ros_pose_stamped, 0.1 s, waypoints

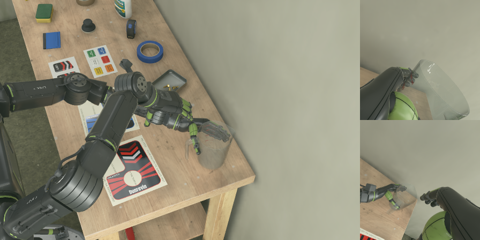R 548 -68 339, 0 0 -100, 100 0 0, 96, tips 15 -12 123, 21 106 124, 4 106 125, -13 107 122, -28 104 102. L 728 -52 83, 17 -96 -22, -98 -17 -1, 96, tips 16 13 122, 22 -112 121, 4 -110 125, -12 -107 122, -28 -102 103. Camera 236 -821 1399, 26 55 -80, 92 -38 4
right_pose: {position: {x: 0.5480, y: -0.0677, z: 0.3389}, orientation: {x: -0.707, y: -0.707, z: 0.001, w: 0.000}}
right_gripper: {position: 0.0960}
right_thumb: {thumb_x: 0.0149, thumb_y: -0.0120, thumb_z: 0.1231}
right_index: {index_x: 0.0211, index_y: 0.1056, index_z: 0.1242}
right_middle: {middle_x: 0.0039, middle_y: 0.1063, middle_z: 0.1253}
right_ring: {ring_x: -0.0126, ring_y: 0.1067, ring_z: 0.1216}
right_little: {little_x: -0.0282, little_y: 0.1043, little_z: 0.1022}
left_pose: {position: {x: 0.7282, y: -0.0519, z: 0.0834}, orientation: {x: 0.597, y: -0.504, z: 0.481, w: 0.399}}
left_gripper: {position: 0.0960}
left_thumb: {thumb_x: 0.0160, thumb_y: 0.0127, thumb_z: 0.1224}
left_index: {index_x: 0.0216, index_y: -0.1121, index_z: 0.1209}
left_middle: {middle_x: 0.0045, middle_y: -0.1096, middle_z: 0.1250}
left_ring: {ring_x: -0.0117, ring_y: -0.1066, ring_z: 0.1221}
left_little: {little_x: -0.0278, little_y: -0.1022, little_z: 0.1035}

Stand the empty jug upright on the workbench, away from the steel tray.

right_pose: {position: {x: 0.5480, y: -0.0680, z: 0.3390}, orientation: {x: -0.707, y: -0.707, z: 0.001, w: 0.000}}
left_pose: {position: {x: 0.7279, y: -0.0521, z: 0.0836}, orientation: {x: 0.597, y: -0.504, z: 0.480, w: 0.399}}
left_thumb: {thumb_x: 0.0161, thumb_y: 0.0156, thumb_z: 0.1218}
left_index: {index_x: 0.0214, index_y: -0.1152, index_z: 0.1191}
left_middle: {middle_x: 0.0044, middle_y: -0.1132, middle_z: 0.1235}
left_ring: {ring_x: -0.0118, ring_y: -0.1101, ring_z: 0.1204}
left_little: {little_x: -0.0278, little_y: -0.1042, little_z: 0.1020}
